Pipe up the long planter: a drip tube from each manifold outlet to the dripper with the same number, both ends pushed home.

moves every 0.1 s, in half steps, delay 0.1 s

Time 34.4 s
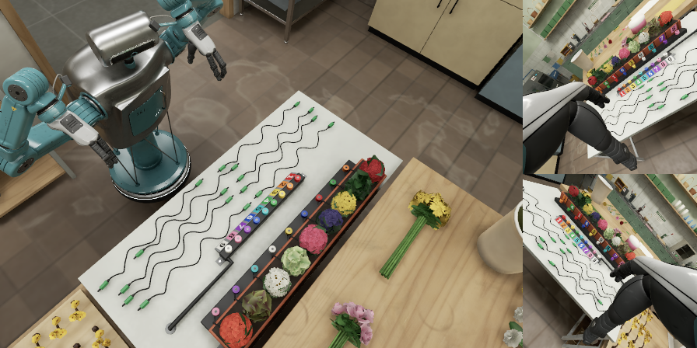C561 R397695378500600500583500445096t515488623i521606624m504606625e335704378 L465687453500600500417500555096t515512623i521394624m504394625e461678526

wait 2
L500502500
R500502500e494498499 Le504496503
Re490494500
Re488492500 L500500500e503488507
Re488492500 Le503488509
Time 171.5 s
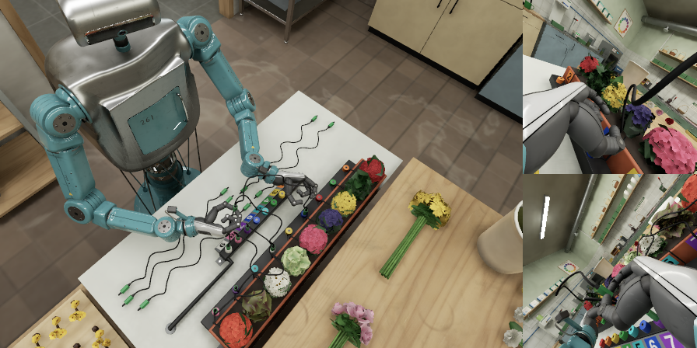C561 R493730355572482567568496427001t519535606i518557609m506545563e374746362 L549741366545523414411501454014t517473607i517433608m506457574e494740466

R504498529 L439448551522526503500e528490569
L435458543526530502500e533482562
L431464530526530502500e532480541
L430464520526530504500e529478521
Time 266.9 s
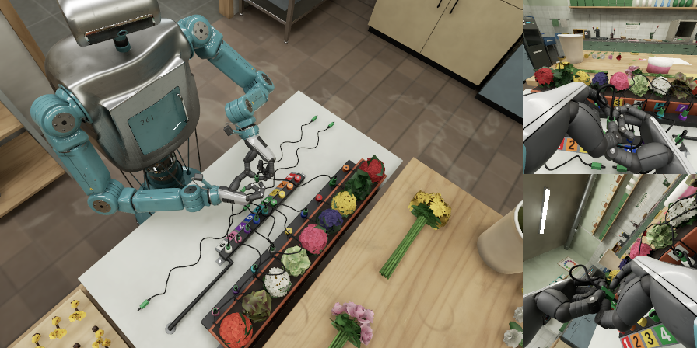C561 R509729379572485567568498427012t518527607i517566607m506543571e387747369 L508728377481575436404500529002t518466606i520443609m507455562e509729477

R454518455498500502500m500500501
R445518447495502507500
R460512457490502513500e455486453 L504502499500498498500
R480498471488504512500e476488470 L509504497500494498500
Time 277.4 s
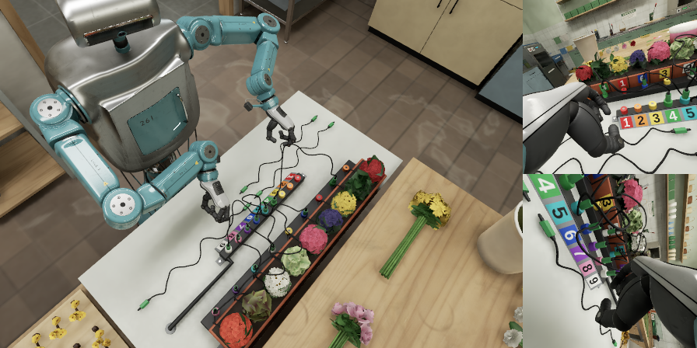C561 R471753354465583457574496432011t518528607i517566607m506543574e421699339 L529740421494592461408510537011t517472607i518434608m506456574e513700523

R468552523490496515500e524504526 L519524558532518491500
R473542520e511512518 L520528554532518489500
R484524514499500504500e505508509 L520536556530518488500
L520548556530518490500
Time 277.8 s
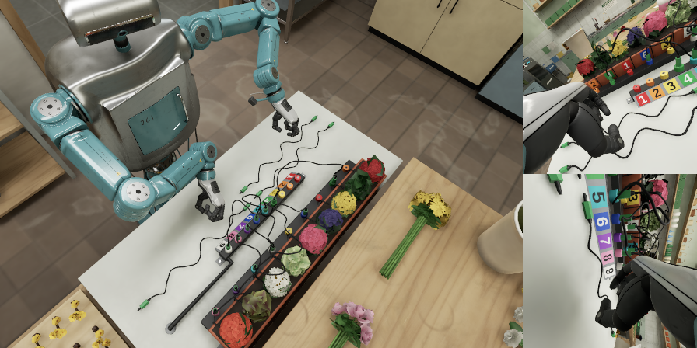C561 R465763359457575449576499435011t518528607i517566607m506543574e427699344 L534745436498599484415507552011t517472607i517434607m506456574e512689530

L515560545525514494500
L511568534517510495500
L507564519511506496500
L502552510
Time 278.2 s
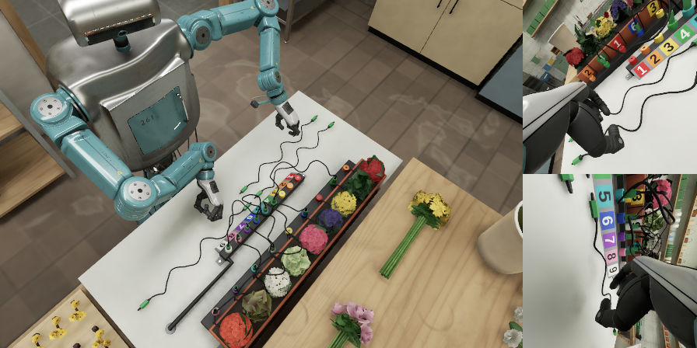C561 R464764359456574449576500435011t518528607i517566607m506543574e427700345 L537758446502600501421501561011t517472607i517434607m506456574e511689531

L500532502502502500500
hold
hold
hold
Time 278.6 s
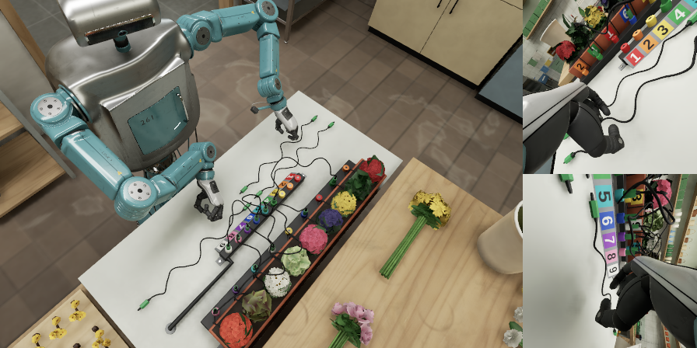C561 R464764359456574449576500435011t518528607i517566607m506543574e427700345 L538765447503600504422500563011t517472607i517434607m506456574e511692530

hold
hold
B500501500
B501509500
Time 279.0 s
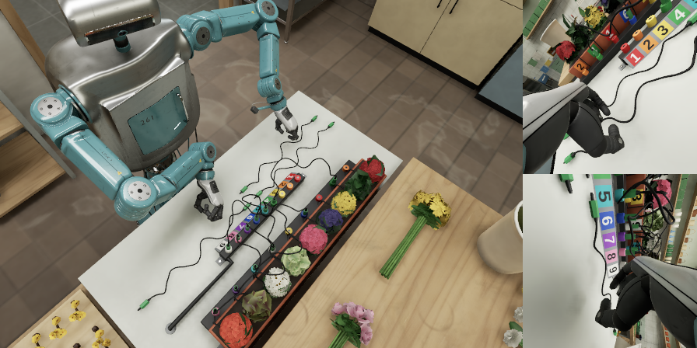C561 R464764359456574449576500435011t518528607i517566607m506543574e427700345 L538765447503600504422500563011t517472607i517434607m506456574e511692530

B502522500
B503537500
B505548500
B506555500
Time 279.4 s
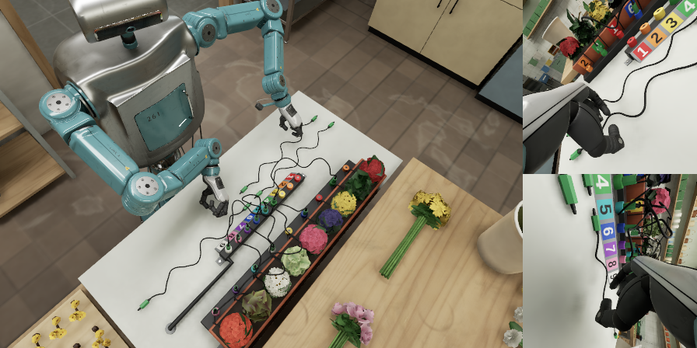C561 R470764365456574449576500435011t518528607i517566607m506543574e434700351 L544765453503600504422500563011t517472607i517434607m506456574e517692536

B506557500
B505555500
B505549500
B504539501
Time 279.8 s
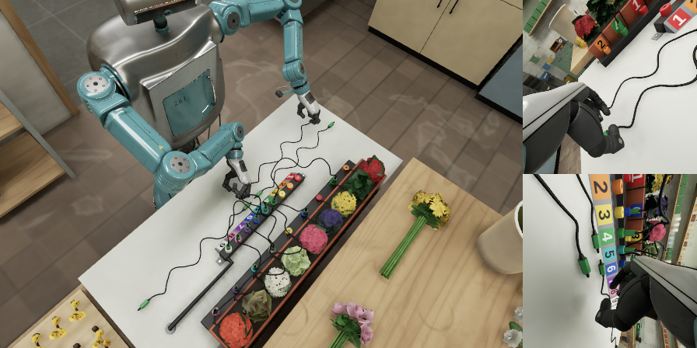C561 R489764382456574449576500435011t518528607i517566607m506543574e452700367 L563765470503600504422500563011t517472607i517434607m506456574e536692553

B503525501
B501510500
hold
hold
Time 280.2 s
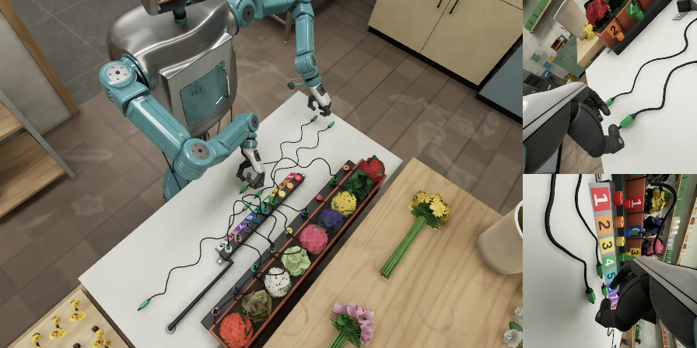C561 R499764391456574449576500435011t518528607i517566607m506543574e462700376 L572765479503600504422500563011t517472607i517434607m506456574e545692561

hold
hold
hold
hold
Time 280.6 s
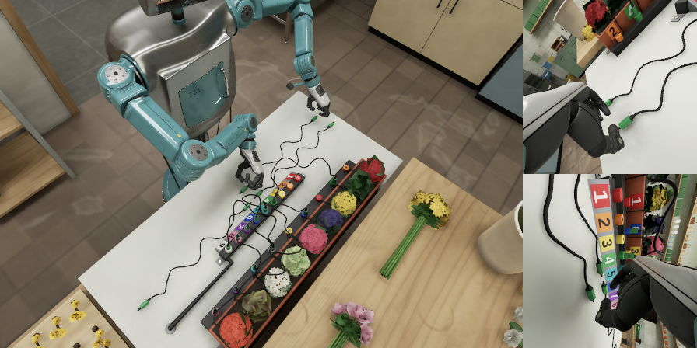C561 R498764390456574449576500435011t518528607i517566607m506543574e461700375 L571765478503600504422500563011t517472607i517434607m506456574e545692561

R498514500 L495512493500502500500
R496530499 L492524489500504500500
R496538497 L490534488
R496538497500498500500 L490536488500502500500
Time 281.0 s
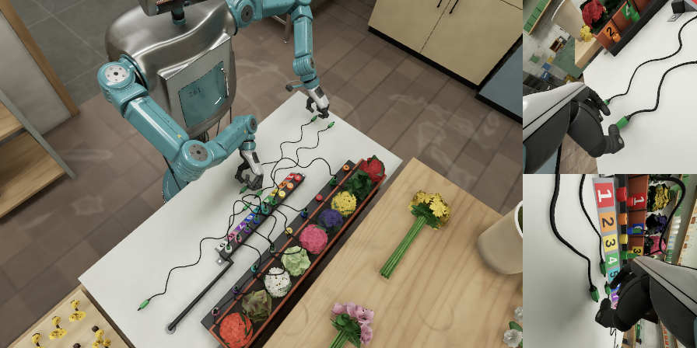C561 R497767390456574449576500435011t518528607i517566607m506543574e461702376 L571767477503600504423500564011t517472607i517434607m506456574e545695560

R498532500 L493530493500502500500
R500522500 L498522498
R500512500 L500512500
hold
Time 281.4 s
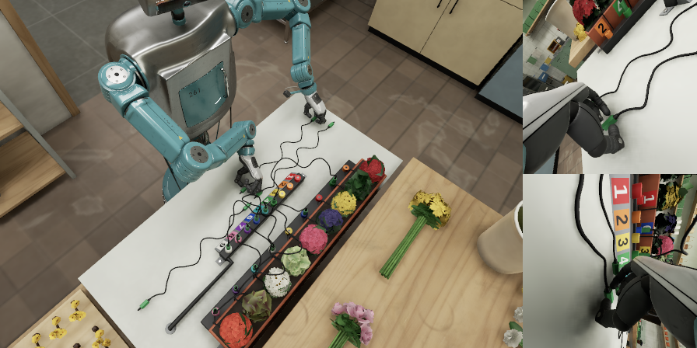C561 R497773390457574449576500435011t517528607i517566607m506543574e460705377 L569774475503600504424500565011t517472607i517434607m506456574e544700558

Rt501500500
Ri500499501
hold
Rt502500500
Rt501505500i500495500 Lt500496500i500505500
hold
Ri501495500 Lt500496500
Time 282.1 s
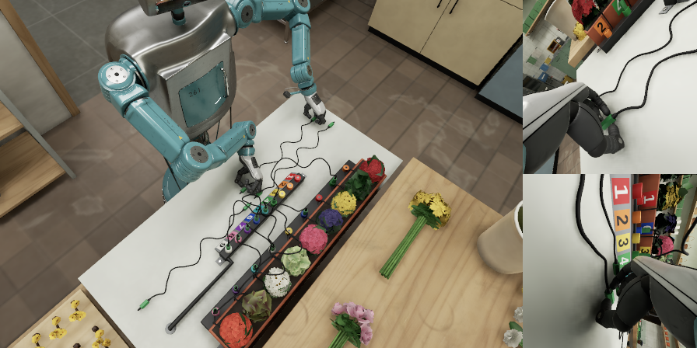C561 R497773390457574449576500435011t517529606i517565608m506543574e460705377 L569774475503600504424500565010t517471607i518435608m506456574e544701558

Ri501495500 Li500505500
Lt500498500i500505500
Rt500502500i500495500 Lt500498500
Ri500500501 Lt501499498i501503498
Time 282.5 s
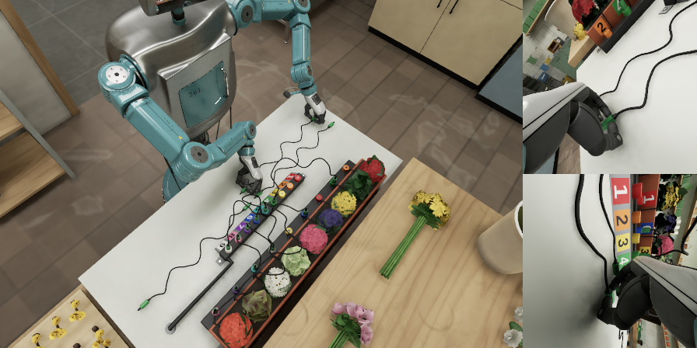C561 R497773390457574449576499435004t517533606i518561608m506543574e460705377 L569774475503600504424500565004t517467607i518441608m506456574e544700558

Rt501504498i501495498m500501499 Lt501492495i502508495m500500498
Rt502510494i502489494m500500497 Lt502486492i503513491m500500497
Rt502514492i503485491 Lt502485492i503513491m500500497
Rm500500497 Lt502484492i503515491m500500497
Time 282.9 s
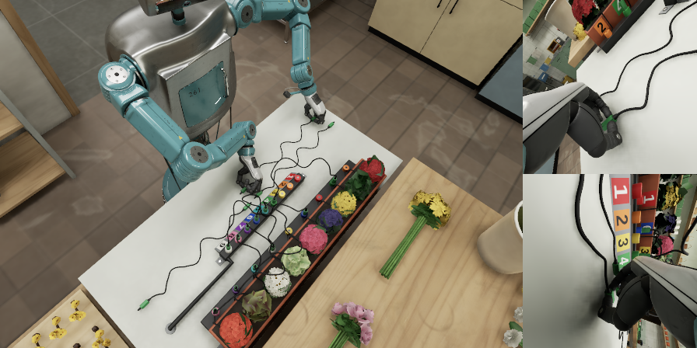C561 R497773390457574449576499435002t517534605i518560607m506544572e460705377 L569774475503600504424500565002t518466605i519442607m506456572e544700558

Rt502514493i503485492m500500497 Lm500500497
R498500502m500500497 L500496500m500500497
R498488502m500500497 L500486500m500500497
R500476500m500500497 L500476500
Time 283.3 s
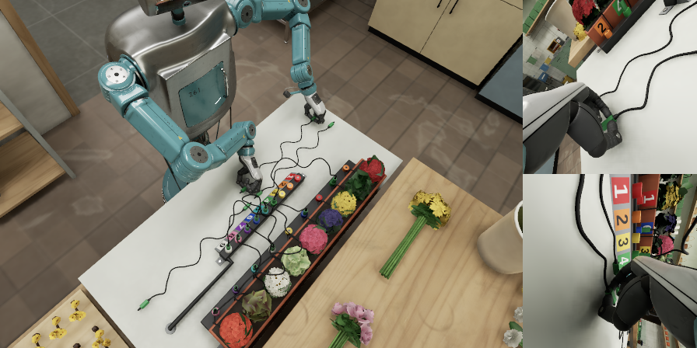C561 R497773390457574449576500435000t518535605i518558607m506543569e460705377 L569774475503600504424500565001t518465606i518442607m506456568e544700558

R500470500t500511494i502489494m500500497 L500472500m500500497
R500472500t500506497i502493497m500500497 L500472500
R500472500t499505497i501494497m500500497e503480494 L500472500m500500497
R500478500m500501498e505482495 L500478500
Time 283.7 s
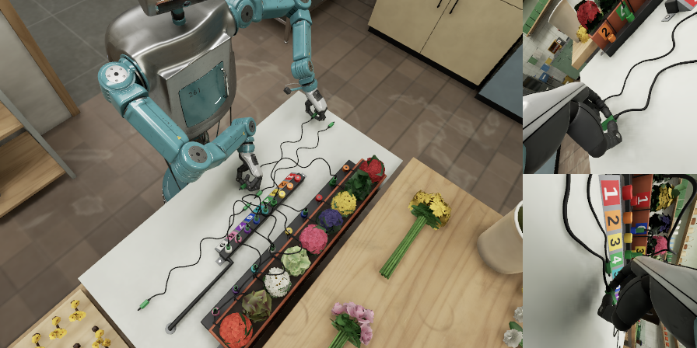C561 R497768390457574449576500435001t518535606i518558607m506543565e460703376 L569768475503600504424500565001t518465606i518443607m506456565e545697559

hold
Lm500499499
hold
hold
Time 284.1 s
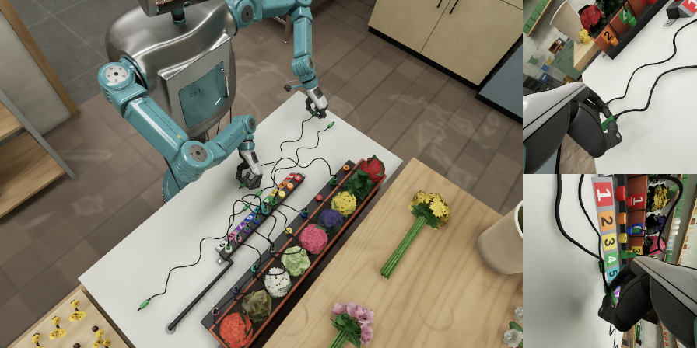C561 R497765390457574449576500435002t518534606i518558607m506544563e461701375 L569766475503600504424500565001t518465606i518443607m506456563e545695560

hold
hold
R500502500
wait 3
R500486498t501509495i502491495m500501500
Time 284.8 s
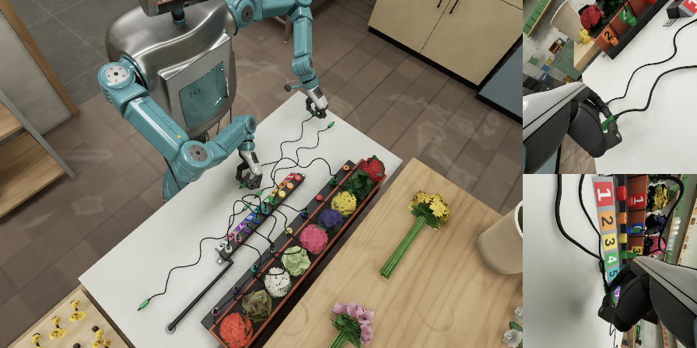C561 R497765390457574449576500435002t518535606i518558607m506544563e461701375 L569766475503600504424500565001t518465606i518443607m506455563e545695560

R500474498t501510495i502490495e503478494
R500478500t501512495i502489495e505480497
hold
Ri502489494
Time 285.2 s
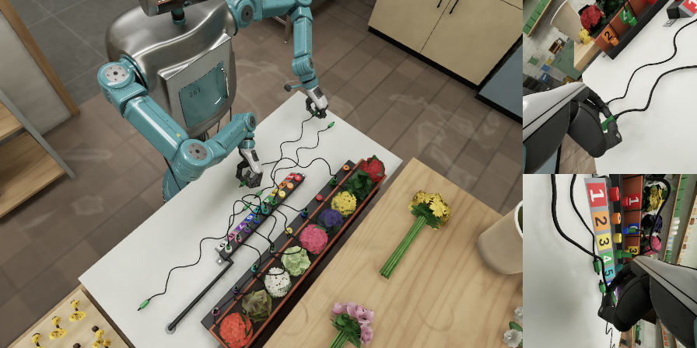C561 R497762389457574449576500435002t518535606i519558607m506545563e461698374 L569765475503600504424500565001t518465606i518443607m506455563e545695560

hold
R502498498 L500496498
R512488490501502496500 L499482496498500502500
R522474477502506490500 L496462489493500505500
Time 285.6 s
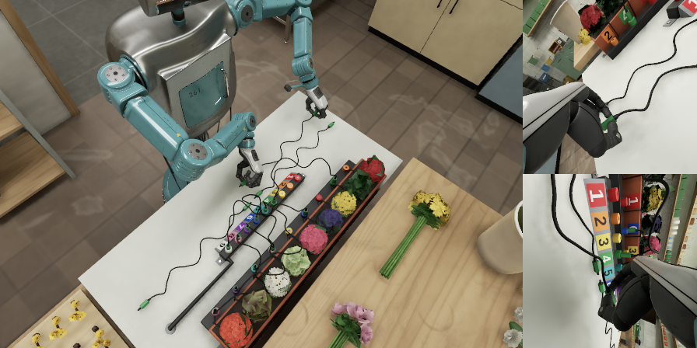C561 R497761389457574449576500435002t518535606i518558608m506545563e461697374 L569765475503600504424500565001t518465606i518443607m506455563e545695560

R536456463502510486500 L489438482486500510500
R546442450503512480500 L484420473481500515500
R551438447504516474500 L479420466477500519500
R548444449505518470500e489466482 L476428462472500522500
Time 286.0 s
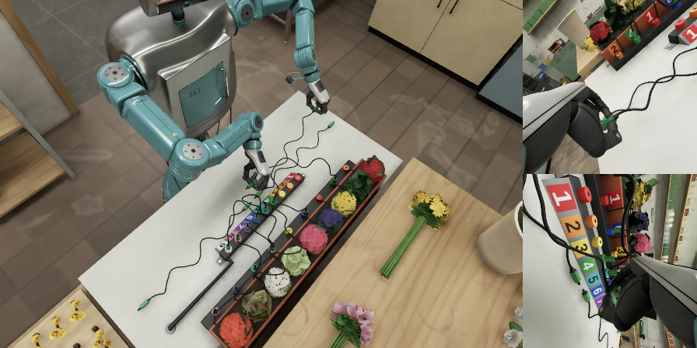C561 R504753382461579453572494431002t518535606i518558608m506545563e459692371 L567753471497600495424501565001t518465606i518443607m506455563e545689561

R542454454503520470500e490474486 L474442460470500524500
R534464461503520468500e490486488 L476456460470500524500
R530472466503520468500 L476468458470500524500
R525474467503520468500 L476476458470500524500
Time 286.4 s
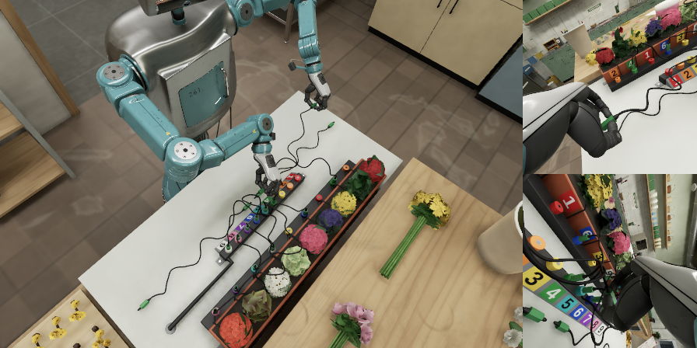C561 R514743373473588460558481421001t518535606i518558608m506545563e457687367 L561740462480595475423501564001t518465606i518443607m506455563e545683562

R523478471505520468500 L474482460470498524500
R520482473505520468500 L474488460470498524500
R520484473503520468500 L474492460470500524500
R520486475503520468500 L474494458470500524500
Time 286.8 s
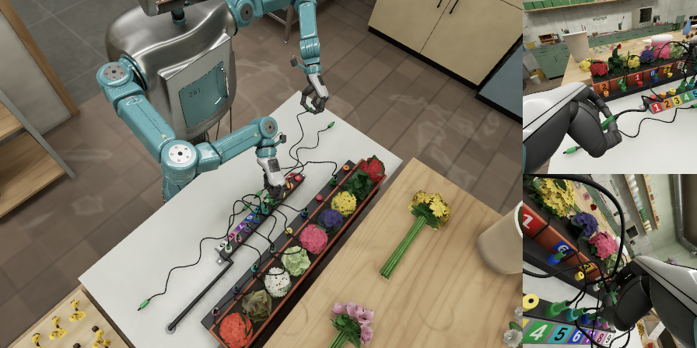C561 R520739367489593466540473412001t518535606i518558608m506545563e455687365 L555735452465582455423502563001t518465606i518443607m506455563e545686562

R518488476503520468500 L474494458470500524500
R516488478503520468500 L472494457470500524500
R516490478503518468500 L472494457470498522500
R516490478505518468500e493504495 L474494458470498522500
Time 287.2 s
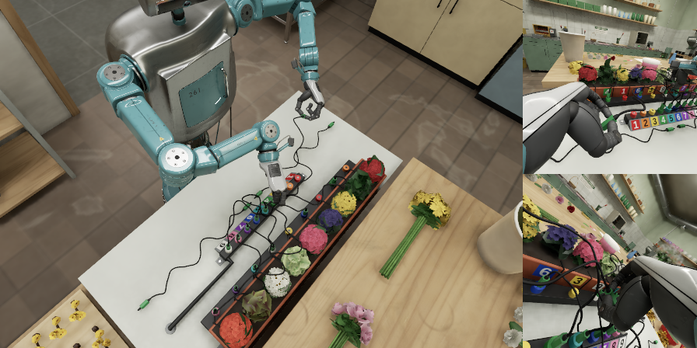C561 R524736361506595469519468407001t518535606i518558608m506545563e453689365 L548733443452563439422502563001t518465606i518443607m506455563e546694559

R514492478505520468500 L474496458470500524500
R513492480503520468500 L472496457470500524500
R515494482505520468500 L472496457470500522500
R515492480505520468500 L474496460473498520500
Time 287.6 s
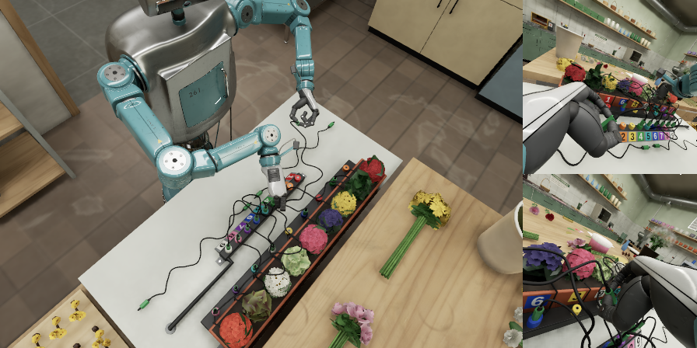C561 R528734357524592469498469405001t518535606i518558608m506545563e452691364 L542731433444539427422502562001t518465606i518443607m506455563e544706555

R513494480503520468500 L479496466477498517500
R513496482503520468500 L484496473482500513500
R515496482505520468500 L490498484489500508500
R515498482505520468500 L497500495
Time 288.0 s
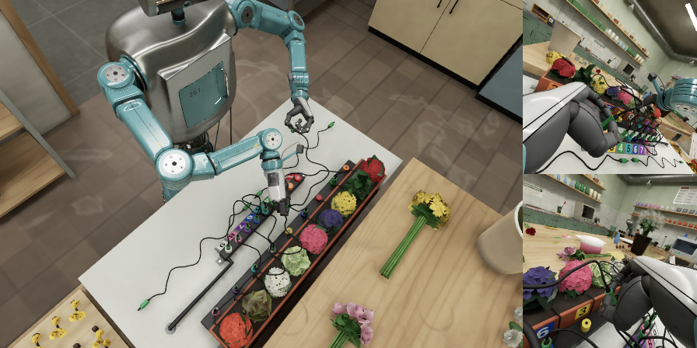C561 R532732353540585467477475406001t518535606i518558608m506545563e451695364 L537730425440519422421503561001t518465606i518443607m506455563e541718549

R515500482503520468500e505510507
R515506482503520468500t500513493i502487493
R515516482503520468500t500511494i502488494
R513530484505518470500
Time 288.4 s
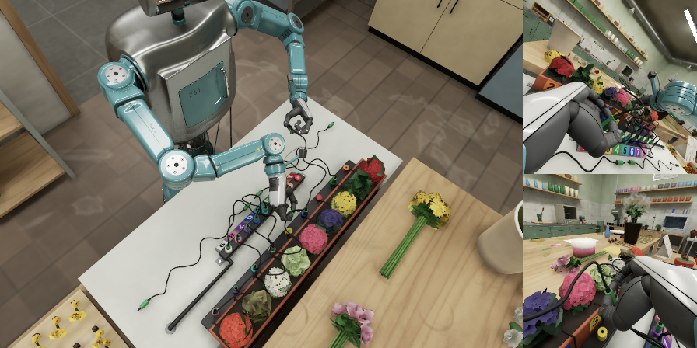C561 R536732348554575463458486410001t518535606i521558608m506545563e452698366 L537729425440516422421503561001t518465606i518443607m506455563e540719549

R510546489503512480500t503512494i497489493
R505560493502508488500t503511494
R503566496t503513494
R500566500i501488493
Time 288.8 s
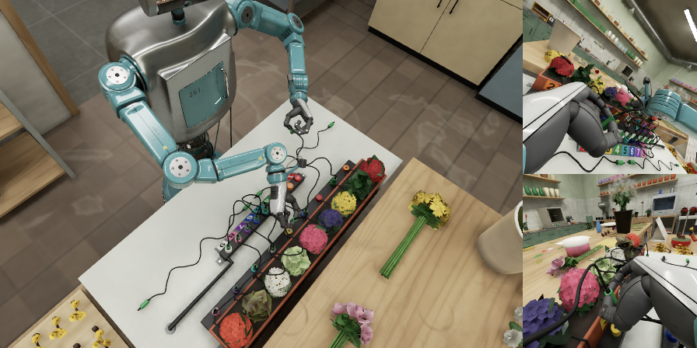C561 R538741346561567458448495415001t517535606i520557608m506545563e453705370 L537729425440516422421503561001t518465606i518443607m506455563e540719549

R500558502
R500548500
R500526500
R500508500
